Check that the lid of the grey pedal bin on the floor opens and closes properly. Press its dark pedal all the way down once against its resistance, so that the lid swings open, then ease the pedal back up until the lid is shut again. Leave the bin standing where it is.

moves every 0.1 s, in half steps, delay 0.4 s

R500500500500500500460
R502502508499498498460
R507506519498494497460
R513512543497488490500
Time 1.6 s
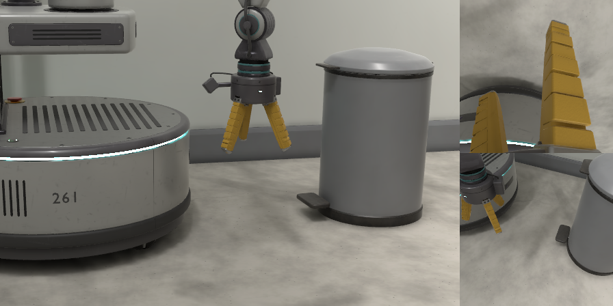C514 R514581618500600500526500403101e501455623

R522520566495482484500
R528526581495478480460
R534528587497478479460
R538530589497478479460
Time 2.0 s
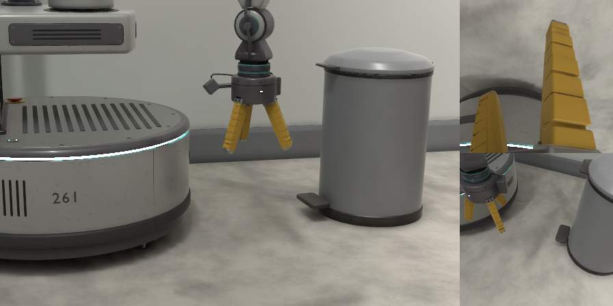C514 R514581620501600500528499404101e502455625

R540532588499478478460
R541536587500480477460
R543540586500482477460
R547542581503484477460
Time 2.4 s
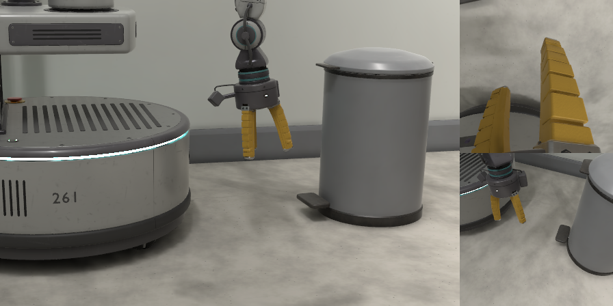C514 R521587639517599498543490410072e507460639

R550546575503486477460
R551548563504488479466
R546544547503492482500
R539536531504498486500
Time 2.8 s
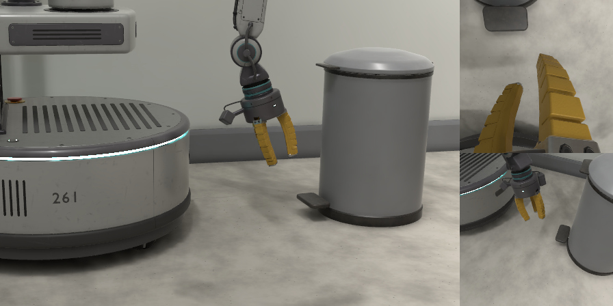C514 R531596657533594502554482418038e509470654

R529526518503500489500
R517516509
R506506503501500497500
hold
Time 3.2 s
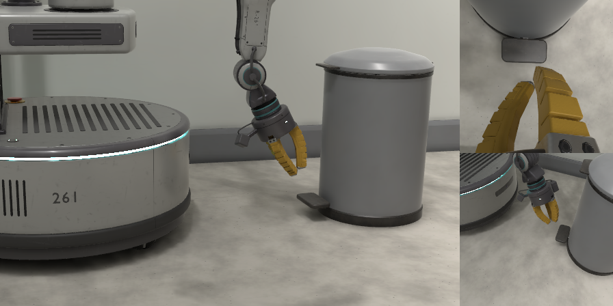C514 R541606668546588507557476421004e508484663

hold
R504504502
R510512506500498500500
R519524512
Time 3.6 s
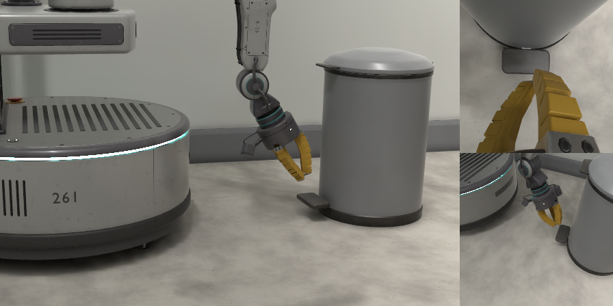C514 R545609670550587508556475421001e508490664

R525532515500498500500
R522540515500498500500
R517542513500498500500
R509534508
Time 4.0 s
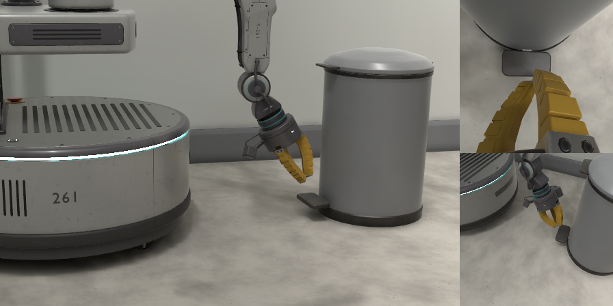C514 R546611671549587508556475421001e507491665

R504524502
R502520499
R500518500
R500520500
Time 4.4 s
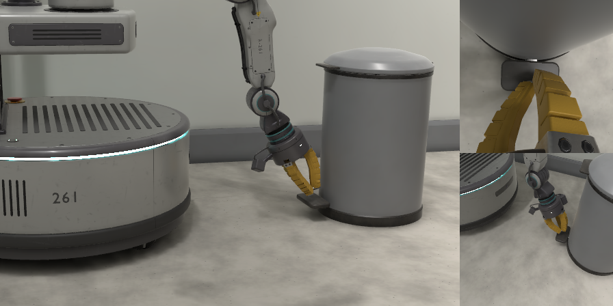C514 R551619674549587509558475422001e505501666

R500526500
R500530500
R500532500
R500532500
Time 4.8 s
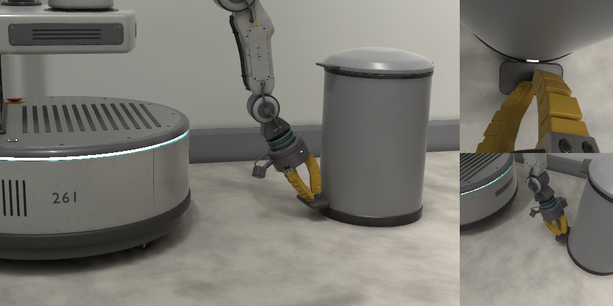C514 R551622674549586509558475422000e503505666

R500532500
R500530500
R499526498
hold
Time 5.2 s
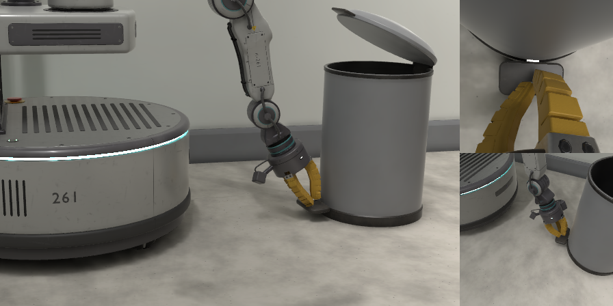C514 R551625674549587509558475422000e502509665

R497512499
hold
hold
R497504499
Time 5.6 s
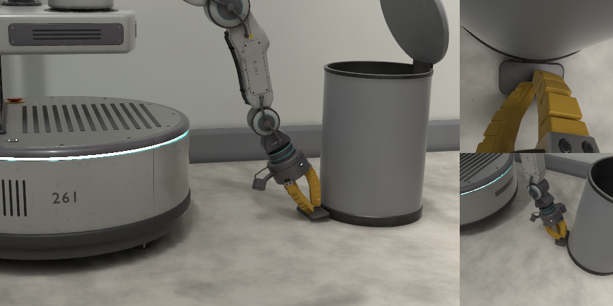C514 R551630674549587509558475422000e500514665

R497496499
R499492498
R500490500
R500488500
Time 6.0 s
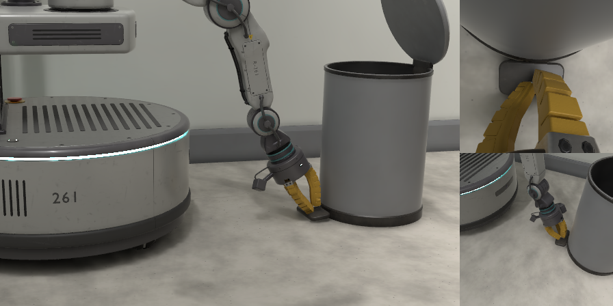C514 R551630674549587509557475422000e500514665

R500488500
R500488500
R500488500
R500488500
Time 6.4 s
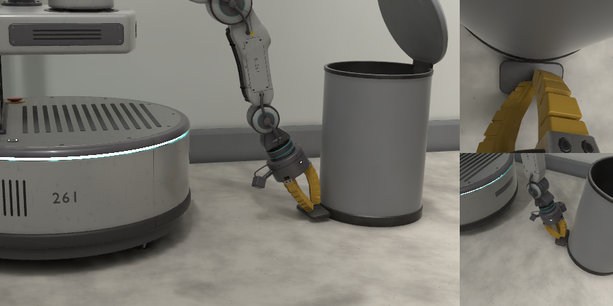C514 R551628674549587509558475422001e501512665

R500490500
R502488499
R502488499
R500488500
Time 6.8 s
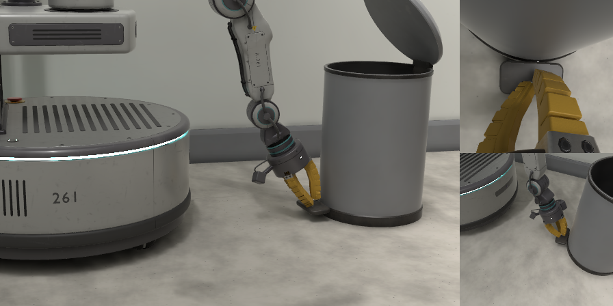C514 R551625674549587509558475422001e502509665

R500488500500500500540
R500486500500500500540
R497482499500500500540
R491462496500500500540
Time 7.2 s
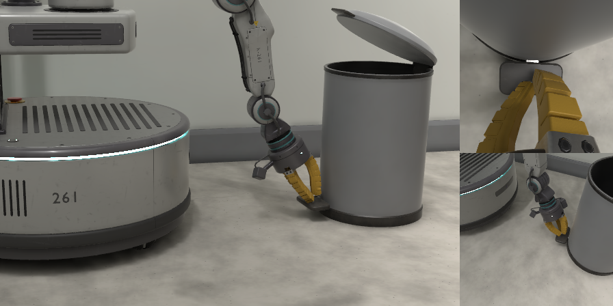C514 R551623674549587509558475422001e503506666

R480440493500500500540
R461426488500500500540
R443422485500502500540
R431428480500502500540
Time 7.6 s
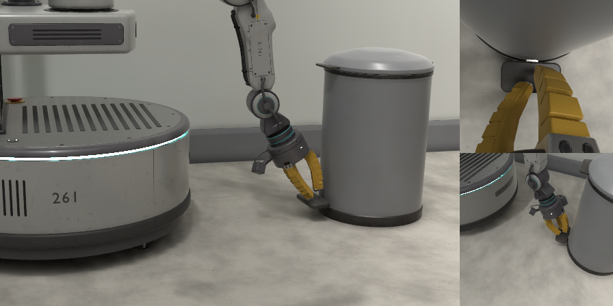C514 R550619674549587509558475422016e504503666

R428438479500502500540
R443456485500502500540
R462472490500500500538
R480488493
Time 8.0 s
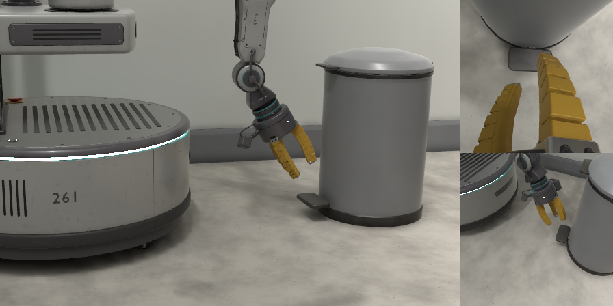C514 R543605672550586508557475422046e508486666

hold
hold
hold
hold
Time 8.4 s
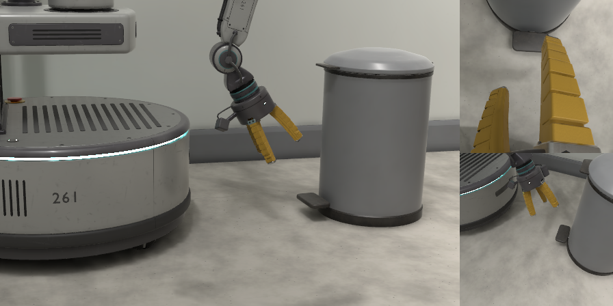C514 R530594668550586508556475421080e509476665

hold
hold
hold
hold
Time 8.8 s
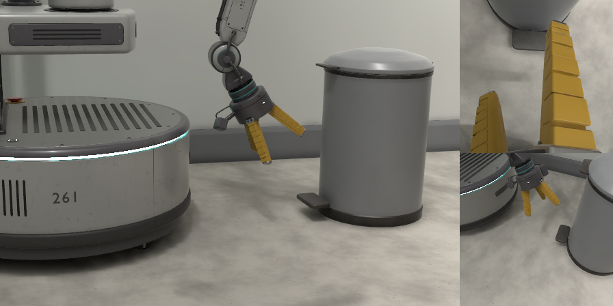C514 R529594668550586508556475421101e509475665

hold
hold
hold
hold
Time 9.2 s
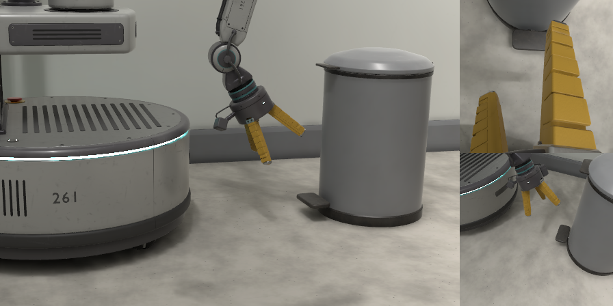C514 R529594668550586508556475421101e509475665

hold
hold
hold
hold
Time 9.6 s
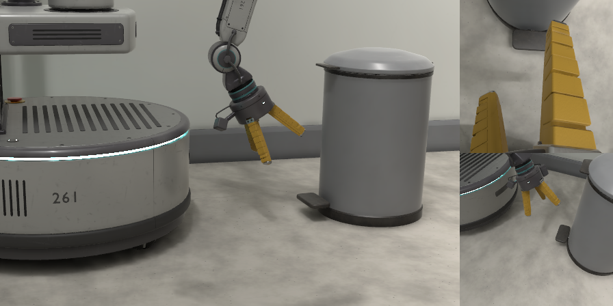C514 R529594668550586508556475421101e509475665

done
